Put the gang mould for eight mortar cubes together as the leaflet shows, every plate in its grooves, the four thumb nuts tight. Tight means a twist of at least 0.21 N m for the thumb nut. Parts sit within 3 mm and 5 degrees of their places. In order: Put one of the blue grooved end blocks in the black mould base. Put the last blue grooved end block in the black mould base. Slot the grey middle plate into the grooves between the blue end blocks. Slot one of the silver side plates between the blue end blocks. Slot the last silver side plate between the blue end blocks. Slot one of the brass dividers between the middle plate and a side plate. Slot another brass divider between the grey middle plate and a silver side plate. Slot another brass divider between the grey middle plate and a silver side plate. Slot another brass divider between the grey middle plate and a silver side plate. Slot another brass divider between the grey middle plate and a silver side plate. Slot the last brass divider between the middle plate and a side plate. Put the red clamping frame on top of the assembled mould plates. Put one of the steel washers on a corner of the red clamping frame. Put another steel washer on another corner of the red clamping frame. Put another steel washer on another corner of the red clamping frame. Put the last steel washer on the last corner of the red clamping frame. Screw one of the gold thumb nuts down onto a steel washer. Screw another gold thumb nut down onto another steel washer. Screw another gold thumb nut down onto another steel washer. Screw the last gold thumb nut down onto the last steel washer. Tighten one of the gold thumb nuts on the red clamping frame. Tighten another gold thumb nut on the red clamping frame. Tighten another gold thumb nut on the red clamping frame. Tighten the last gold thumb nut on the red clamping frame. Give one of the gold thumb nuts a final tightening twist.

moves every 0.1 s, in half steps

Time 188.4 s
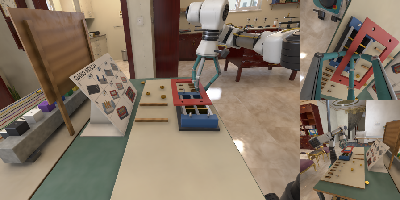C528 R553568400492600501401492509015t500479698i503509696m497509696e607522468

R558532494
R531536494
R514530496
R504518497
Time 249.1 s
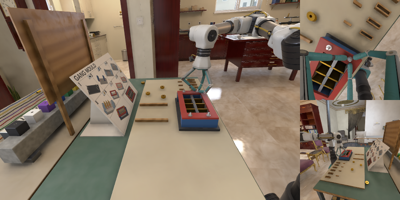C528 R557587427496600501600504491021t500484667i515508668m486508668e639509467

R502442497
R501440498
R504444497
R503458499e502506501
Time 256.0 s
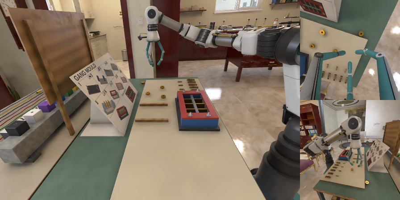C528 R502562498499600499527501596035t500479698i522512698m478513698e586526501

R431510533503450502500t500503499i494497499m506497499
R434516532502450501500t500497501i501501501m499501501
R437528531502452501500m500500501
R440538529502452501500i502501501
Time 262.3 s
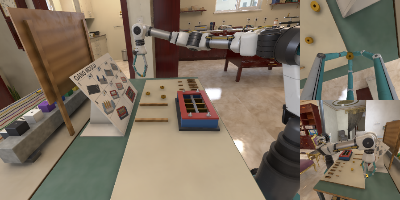C528 R483580504500600500442500581021t500483699i514509699m486509699e570529491

R539420414500452500500
R546442397500450500500
R551464389500450500500t500517495i483488493m519485492
R552478382498450499500t500519494i481486492m521484490
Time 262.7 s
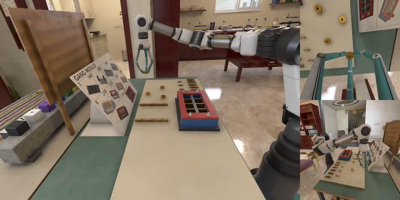C528 R490571488499600501421499561021t500482699i514508698m486509699e574528494

R553490381498450499500t500521493i478485491m524482489e518502512
R551494380499452497500e516502509
R553498381499452497500e507502504
R552498378499450497500i479485490m523482489
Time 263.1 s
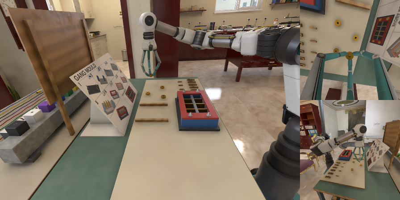C528 R498570468499600501407499536021t500482699i514508699m486508699e577528496

R551498380498450499500
R551496380498450499500e493496496
R553496381498452499500e490494494
R553496381498452499500e480492487
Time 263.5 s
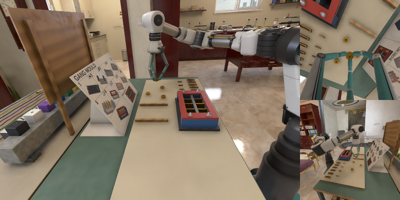C528 R506570448499600501400499508021t500482699i514508699m486508699e576528495

R551498380498450499500e478490486
R551498380498450499500e471490479
R551496380498450499500i480484490m523481489e465492473
R553496381499450497500e460484469
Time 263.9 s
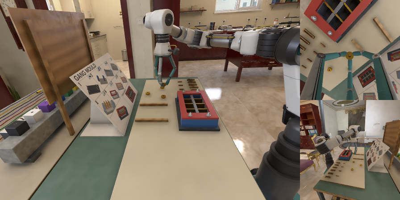C528 R514570428499600500402499479021t500482699i514508698m486508699e571526491

R553496381499450497500e456488464
R553496381498452499500e453488457
R552498382498452499500e452486455
R552498382498452499500e450480449
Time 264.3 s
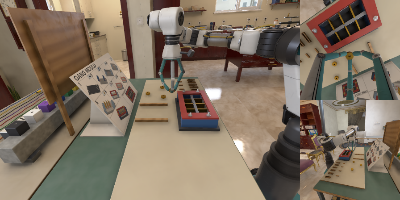C528 R522570408500600500412500452021t500482699i514508698m487508699e562524484

R552498382500450500500m522481489e447482443
R552498382500450500500e442490431
R551500384500452500500e443496427
R547502391498456499500e449500428
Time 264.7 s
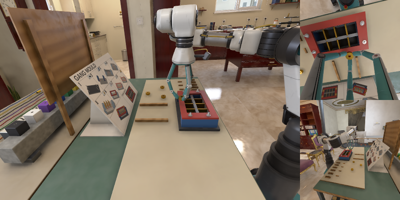C528 R530571388500600501430500429021t500482699i514508698m486508699e552521472

R542504404498460499500
R535508421498468499500
R528512442500478500500
R519512462500486500500
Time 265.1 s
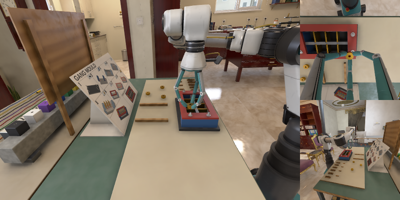C528 R536572375500600500443500418021t500482699i514508698m486508699e544521461

R511506481
R505502491
Ri481484490m521480489
hold
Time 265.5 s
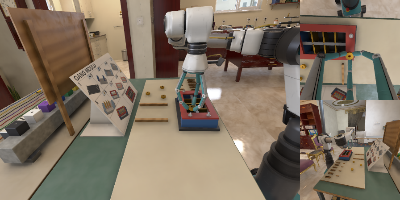C528 R536573374500600500445500416021t500482699i514507698m486507699e543522459

hold
hold
hold
Ri482484491
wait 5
Ri483484492m522482489
hold
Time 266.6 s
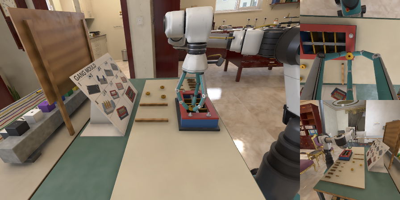C528 R536573374500600500445500416021t500482699i514507698m486507699e543522459

hold
R502500497
R498504495
R497508494
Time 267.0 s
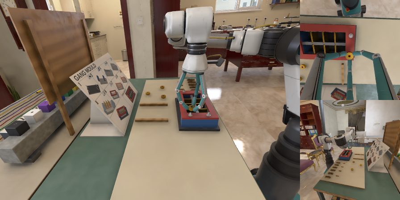C528 R536573374500600500445500416021t500482699i514507698m486507699e543522459

R497510494
R498508495
R502508497
R502506497
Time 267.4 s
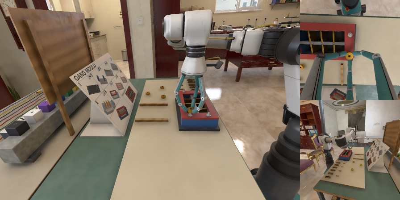C528 R535575373500600500445500416021t500482699i514507698m486507699e543523459

R504508497
R503510499t499523492i483484492
R503510499
R503506499
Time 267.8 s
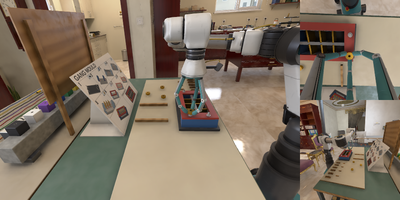C528 R535577373500600500445500416021t500482699i514507698m486507699e543524459

R502504497
hold
hold
R504500497500546500500
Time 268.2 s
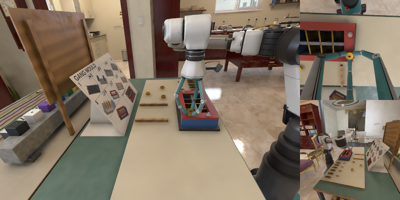C528 R535578373500600500445500416021t500482699i514507698m486507699e543524459

R503500499500590500500
R503500499500624500500t499523492m521480490e504494509
R501500498500634500500
R501500498500638500500
